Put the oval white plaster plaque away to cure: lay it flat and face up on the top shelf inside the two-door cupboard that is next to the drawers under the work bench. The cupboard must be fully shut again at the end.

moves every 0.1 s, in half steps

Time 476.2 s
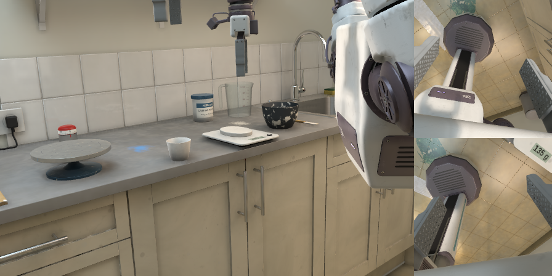C513 R522521526500600500515500599104e585446528 L482490445500600500515500599104e539434394

R502498498 L502498496
R502492496 L502492496
R502478496e496482500 L502478498e498484504
R502462496e496464500 L502462498e498466504
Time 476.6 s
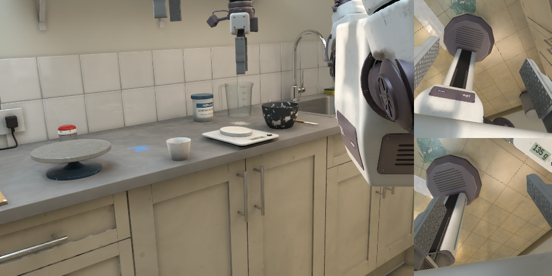C513 R522520526500600500515500599104e585445528 L482488445500600500515500599104e539433394

R502452498e496454501 L502452496e496454503
R502456496e496456503 L503456494e496456503
R502468496e496468503 L502468496e496466503
hold
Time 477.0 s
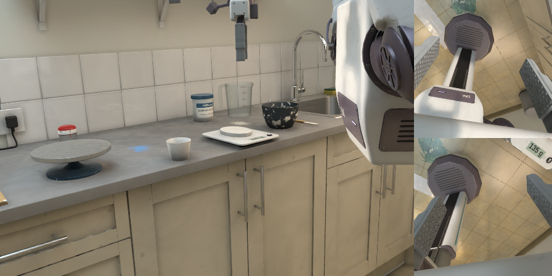C513 R522511526500600500515500599104e585436528 L483479444500600500515500599104e539424394

hold
R500498498
hold
hold
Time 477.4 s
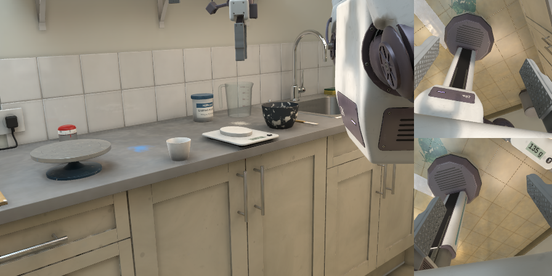C513 R522511526500600500515500599104e585436528 L482480445500600500515500599104e538424394

R502524500
R500554504500500500497
R501586508498502500500
R505602511496502500489
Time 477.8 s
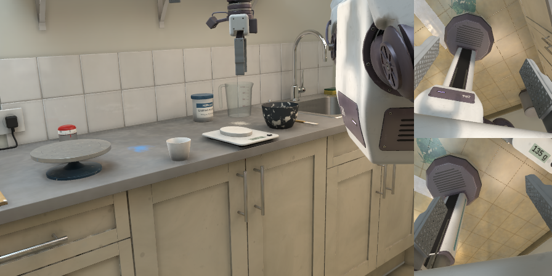C513 R522523527501600499515501599100e583441533 L482479444500600500515500599104e538424394

R515612512496504500500
R522612515496504498486
R530608518496506498500
R534608518496508500485
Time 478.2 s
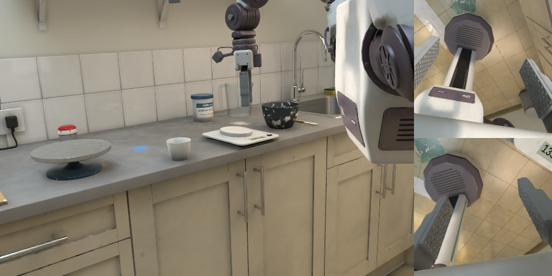C513 R526546531502600496519504598081e582454545 L482479445500600500515500599104e539424394

R536608517496508501500
R540608517496508501484e518570536
R542606515498508502500e522568531
R544602516498510502485e529570528
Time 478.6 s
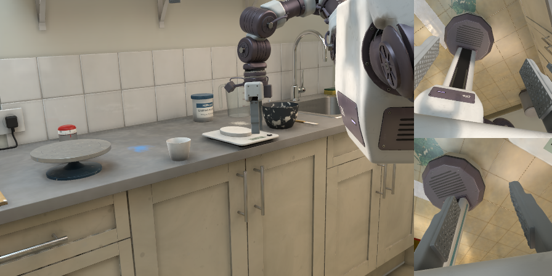C513 R534568534501600493525507597061e586469553 L482479445500600500515500599104e539424394

R540594515499510506500e533568522
R536586519503510508487e533546512
R531574524506508513500
R529568526508508515492
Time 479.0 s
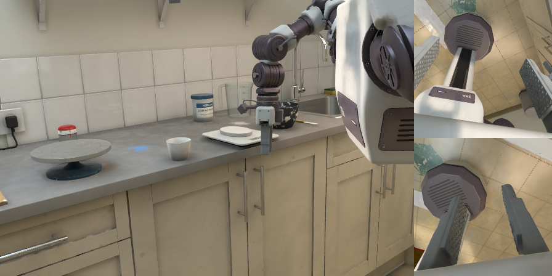C513 R540585539494600494530507595043e592479556 L482480445500600500515500599104e539424394

R529560530510508519500
R528554532511508522500
R528546532513510526500
R524536531513510528500
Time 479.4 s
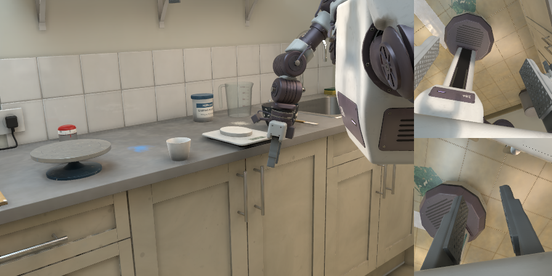C513 R545595545479598502535505594040e598478554 L482479445500600500515500599104e538424394

R521530529515510528500
R515524528517510528500
R507520525517510528500
R501516524517510526497
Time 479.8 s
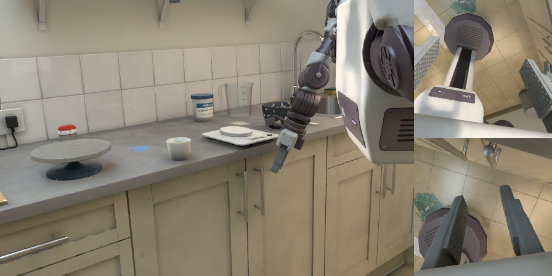C513 R547600551462591514540503592040e604479553 L483479445500600500515500599104e538424394

R493514523517510526497
R487516523515510526500
R483516520513508522496
R484516518512506518500
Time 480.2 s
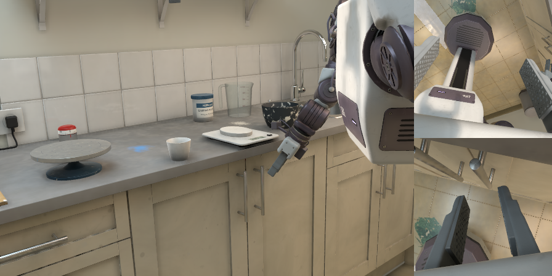C513 R545604555450583524545501589036e604487555 L482479445500600500515500599104e538424394

hold
R498502502503502504500
hold
hold
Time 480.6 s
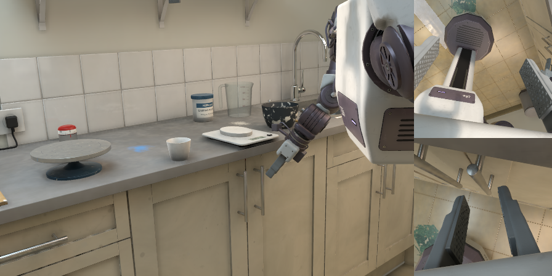C513 R544605557447580528546500589036e603491556 L482479444500600500515500599104e538424394

hold
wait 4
R502496496
hold
hold
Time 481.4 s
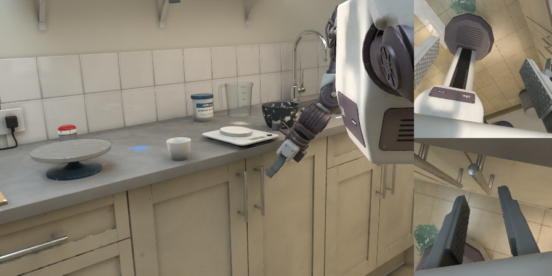C513 R544605557447580528546500589036e603491556 L482479445500600500515500599104e538424394

hold
R496508501
R487524506
R478538511
R476542513
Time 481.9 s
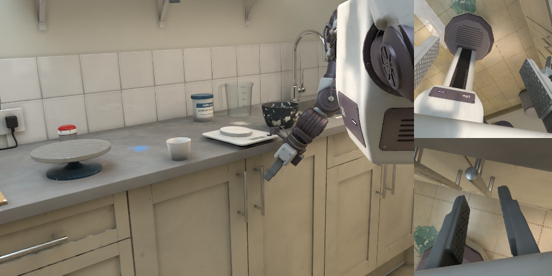C513 R541609558447580528546500589036e601495557 L483479444500600500515500599104e538424394

R476538511502500502500
R479532509
R483528506
R485522504
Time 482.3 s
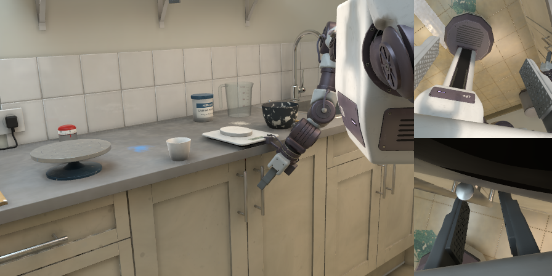C513 R537616560446580528546500589036e597502559 L482480445500600500515500599104e538424394

R490516501500500500464
hold
R500500498
hold
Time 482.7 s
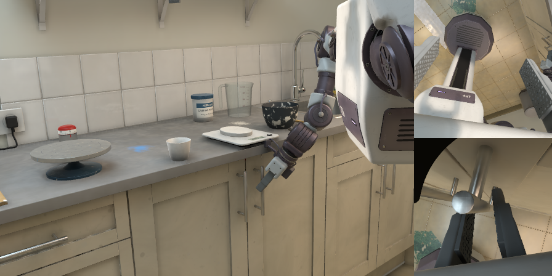C513 R535619561446580528546500589018e596504559 L482479445500600500515500599104e538424394

hold
hold
hold
hold
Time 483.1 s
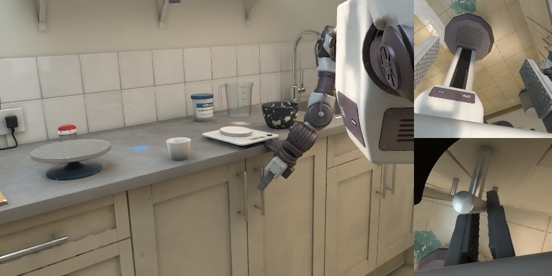C513 R535619561446580528546500589012e596504559 L482479445500600500515500599104e538424394

R507498491500496500500
R519498478500490500500
R537498460500482500500
R556496442500472498500
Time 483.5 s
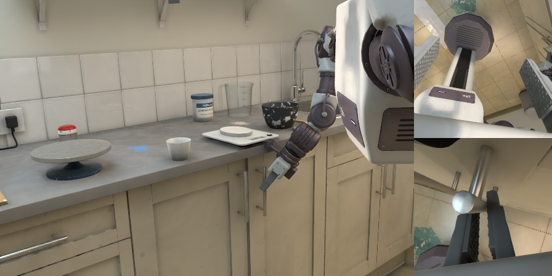C513 R537619558445579525541500591012e597504559 L482480445500600500515500599104e538424394

R575496429498466498500
R588496422499462496500
R596496425499460494500
R599498432499458494500
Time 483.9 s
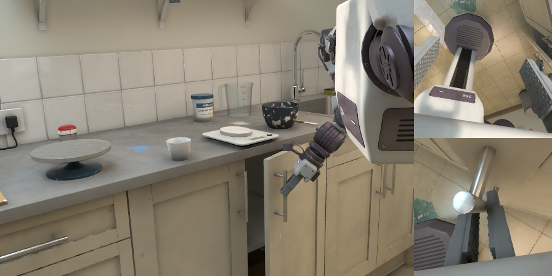C513 R553618544441580510517500599012e598504559 L483479444500600500515500599104e539424394

R600498440499458494500
R606498445501458494500
R611498451501458494500
R614498458503458494500
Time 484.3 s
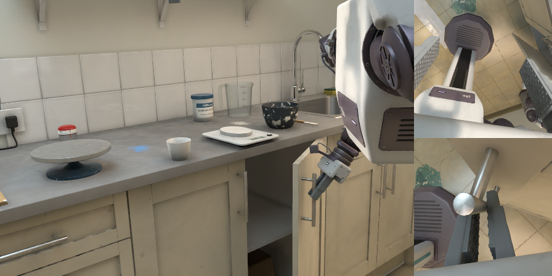C513 R573618533441580493488500599012e598507559 L482480445500600500515500599104e538424394

R613498466503460494500
R610498474503462494500
R601498480503464494500
R584496488502470496500
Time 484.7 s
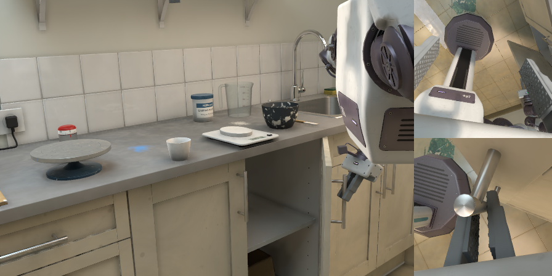C513 R593618527446581479463500593012e599513558 L483479445500600500515500599104e538424394

R557496493502480496500
R529496498502490496500
hold
R504496500
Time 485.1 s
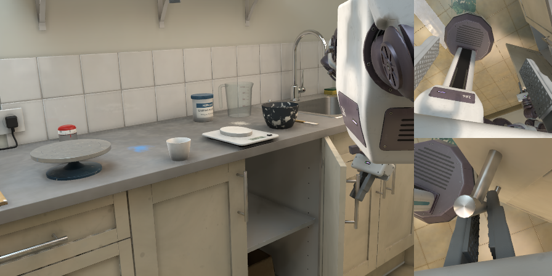C513 R600618526448581474455500589012e600516557 L483479445500600500515500599104e538424394

hold
R502498498500500500500
hold
R500498498
hold
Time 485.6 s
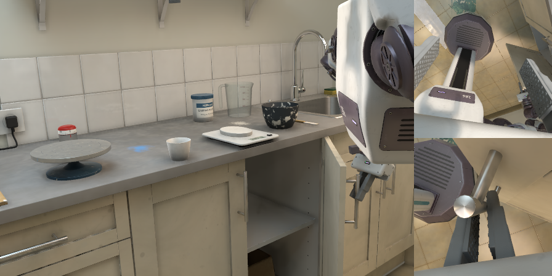C513 R600618526448582474455500589011e600516557 L482479444500600500515500599104e538424394

R500498498500500500520
hold
hold
hold
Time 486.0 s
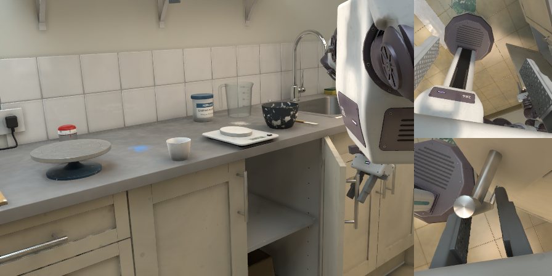C513 R600618526448582474455500589032e600516557 L482480445500600500515500599104e538424394

hold
hold
R502498498
R511484507505500495500
R524464519507500491500
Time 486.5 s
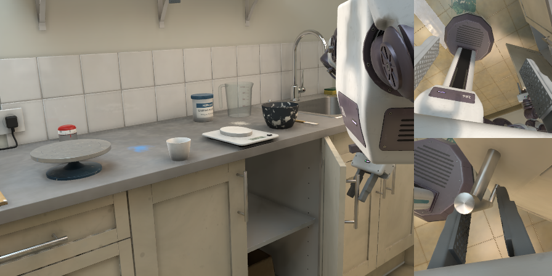C513 R601617528450583475455499589032e600514558 L482480445500600500515500599104e538424394

R533444524508500487500
R538432519506500487503e487432504
R537422495502498486500e482430502
R535416464495492489507e482430500
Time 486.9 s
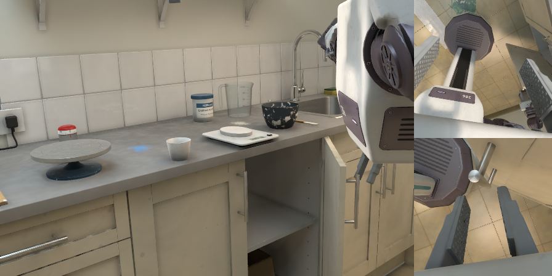C513 R608603529458588477454501589036e598501559 L483479445500600500515500599104e538424394

R515422429487488494500e484438496
R494434401480486501514e484454498
R463450393475484509500e482466498
R438460400472484513531
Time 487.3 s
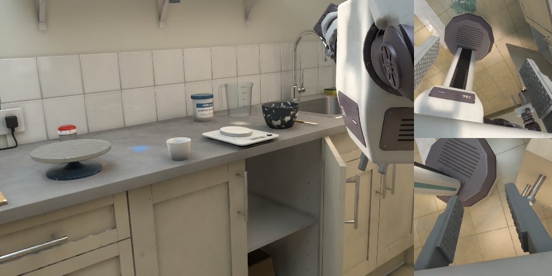C513 R605591512460583462446511583056e594491558 L482479444500600500515500599104e538424394

R412472427472486515500
R397478455474488513540
R390486494481490510532
R394488527486492502525
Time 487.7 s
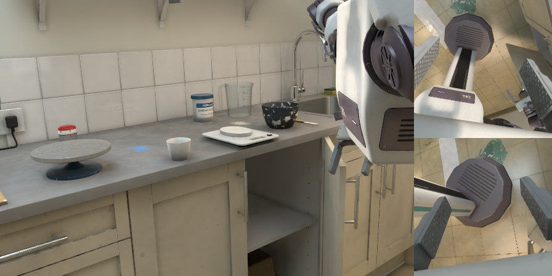C513 R585588505458573447439520576092e589481557 L482480445500600500515500599104e538424394

R401488550492498497500
R403482562495502493500
R412474572499508490500
R416464576501514488500
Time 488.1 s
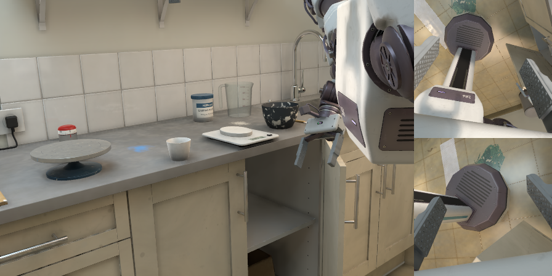C513 R566584518461574445442526577104e584469553 L482480445500600500515500599104e538424394

R424452577503522488500
R430444578505528491500e486440468
R436436579505534493500
R442434577507536493500
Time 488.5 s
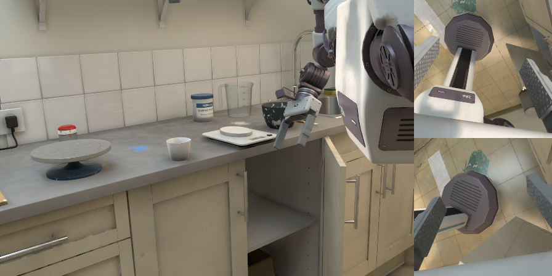C513 R554575532458578454456527586104e581456546 L482479444500600500515500599104e538424394

R446438574506540497500
R453448571506540497500
R455462567504542499500
R458476563504540499500
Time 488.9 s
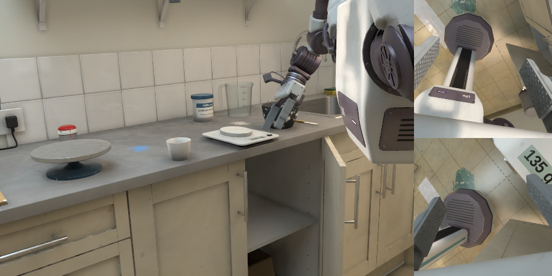C513 R543564548449581472485524596104e584448540 L483479444500600500515500599104e538424394

R460488560504542499500
R463494556502540496500e492500501
R465500552502540496500e486502502
R468502546505540495500
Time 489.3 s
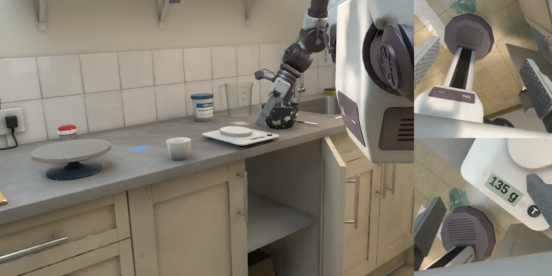C513 R535563559445583488513523597104e583447539 L482480445500600500515500599104e538424394

R473502539505542495500
R477502535505540493500
R482504530503540492500
R485504526503538492500
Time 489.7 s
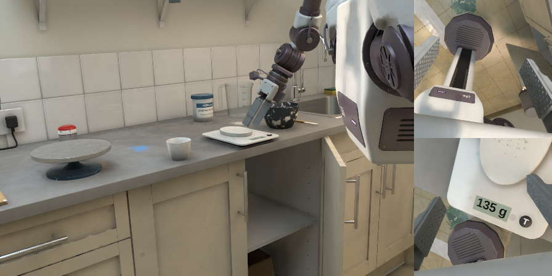C513 R530564566449586505540519590104e580446538 L482479444500600500515500599104e538424394

R487506521505536493500e461494491
R492506517505534491500e465494492
R492504513505532491500e480496496
R495502509505528493500e496500500
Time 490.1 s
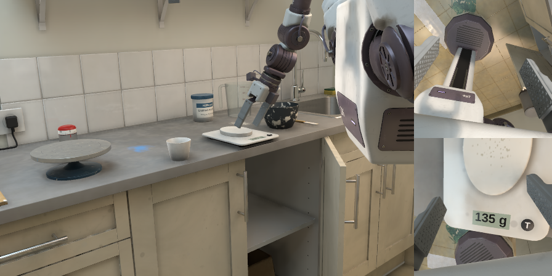C513 R528566570456588518561514578104e574444536 L482480445500600500515500599104e539424394

R497504508507524495500e501504504
R497502506507520495500e503506506
R498500504504514497500
hold
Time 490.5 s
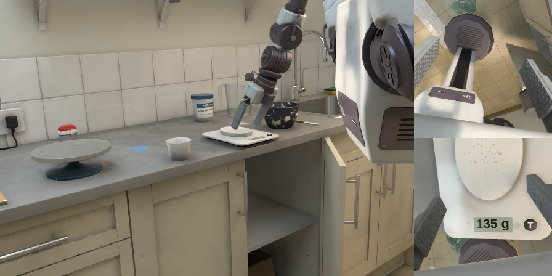C513 R527567572462589526570509571104e575445537 L483479445500600500515500599104e539424394

hold
hold
hold
R497500508506504501500e501510508
R492504517510510501500e500516514
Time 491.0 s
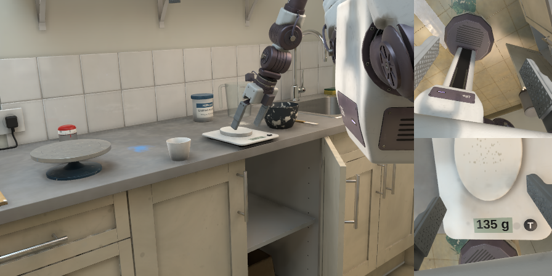C513 R527567572462588528571508570104e575445537 L482479444500600500515500599104e539424394

R487506523514512502500e501524520
R487506525514512504500e503528523
R487506525516512504500e503528523
R487504525516512504500e498528520
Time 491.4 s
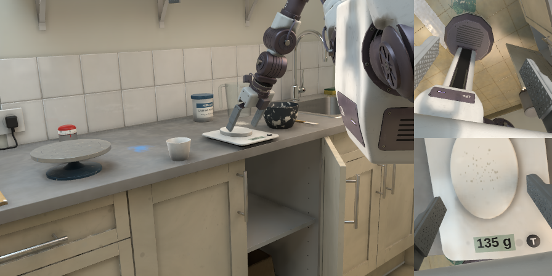C513 R524569577463585539576504565104e576450541 L482480445500600500515500599104e539424394

R487504523514510504500e488526517
R485504520513508506500
R485508520511508505500
R485512520508506503500
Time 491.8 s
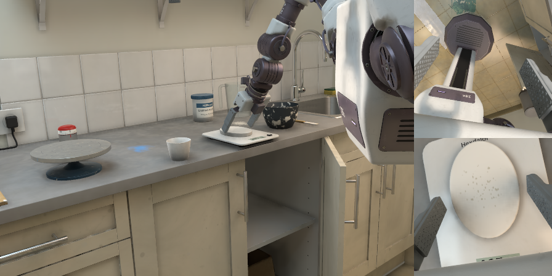C513 R521570582463580548580500560104e573454544 L482479444500600500515500599104e539424394

R488514519
R490512513
R497508506500498500500
R500500500
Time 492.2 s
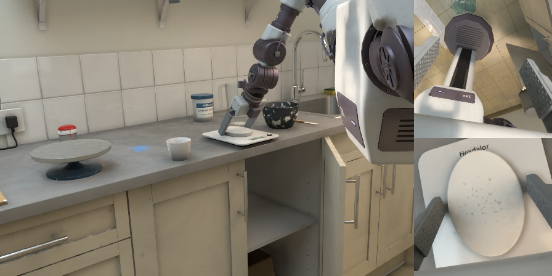C513 R519573585464579550581500559104e571458546 L482480445500600500515500599104e539424394

hold
R502496496500500500482
hold
R502498498
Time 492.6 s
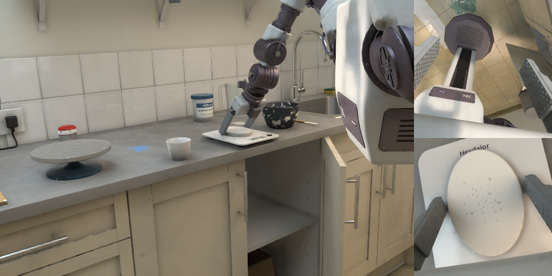C513 R519573585464579549580500560097e572457546 L482479444500600500515500599104e539424394

hold
hold
hold
R502496496500500502494
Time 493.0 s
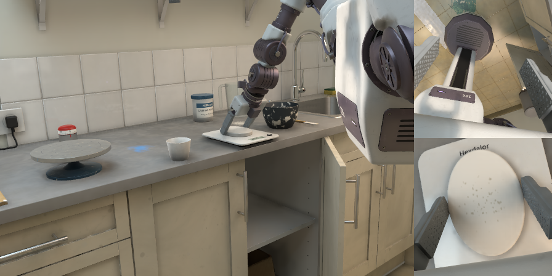C513 R519573585464579549580500560091e572457546 L482479445500600500515500599104e539424394

R507488491500498502500
R512480485498494502500
R517470478498492504500
R519466476497492506500
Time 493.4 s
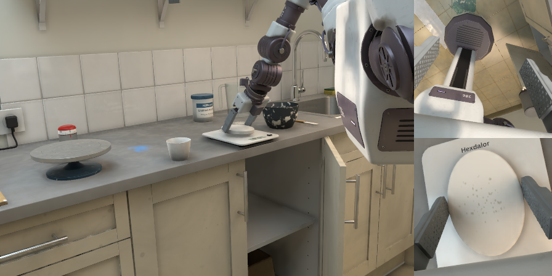C513 R520570583461579547578502562091e576455545 L482480445500600500515500599104e539424394

R522466472497492506500
R519470474497492506500e530478486
R512480481e517486490
Re504496497
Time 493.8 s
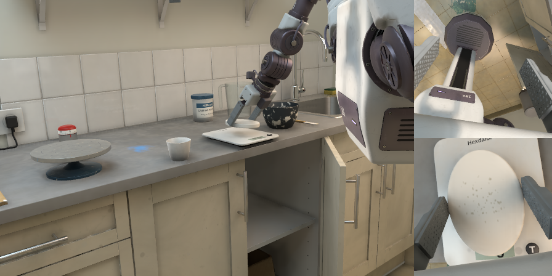C513 R524565579456578544575506566091e582450542 L483479444500600500515500599104e539424394

R502496498
hold
hold
hold
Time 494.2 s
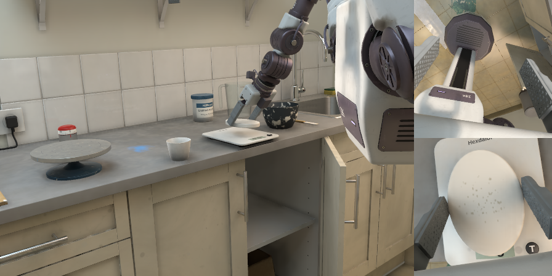C513 R524565579456579544575506566091e582450541 L482480445500600500515500599104e539424394

hold
R502496496
hold
hold
R513498490498490500500
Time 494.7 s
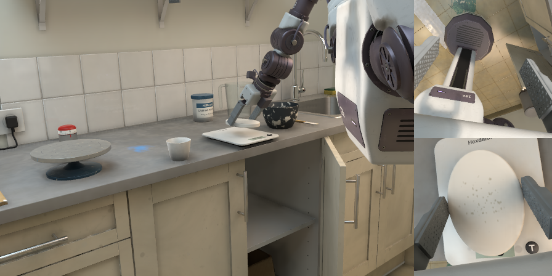C513 R524565579456579544575506566091e582450541 L482479445500600500515500599104e539424394

R527498479496482500500
R538496467494472501500
R544494457492466503500
R549494450491462505500
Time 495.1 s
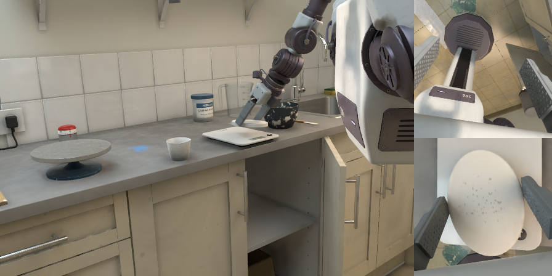C513 R530564574449580533563509577091e593450540 L483479445500600500515500599104e539424394

R551494444493460505500e560500487
R558494439494460503500e550496484
R565496434492460501500e543492479
R571504428490462497500
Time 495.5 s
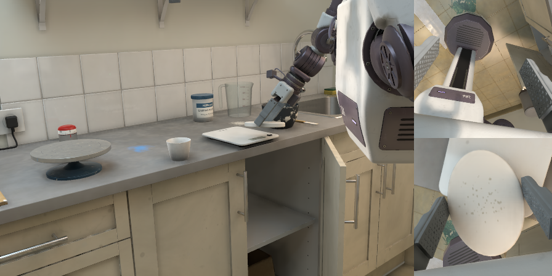C513 R541564562441580513540514590091e605449537 L482479445500600500515500599104e538424394

R576516423489464491500
R572542426490468483500
R558570437491472477500
R534598458495482475500
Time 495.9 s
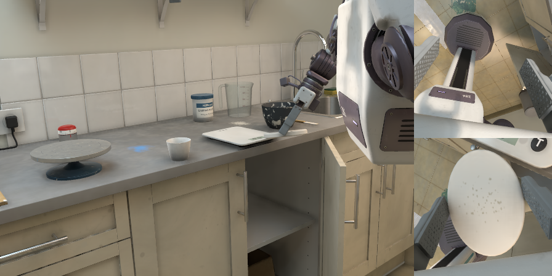C513 R554571548448585495521518596091e606450537 L483479444500600500515500599104e538424394

R510610481499490478500
R488612497504498482500
R479610507507502489500
R474608511507506495500
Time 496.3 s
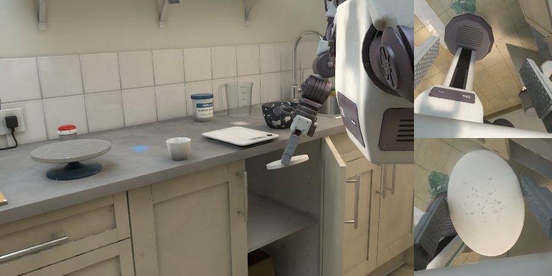C513 R553594547459591495519514597091e599467550 L482480445500600500515500599104e538424394

R474606513506508497500
R478608515506510499500
R479610520508510499500
R483610522506510499500
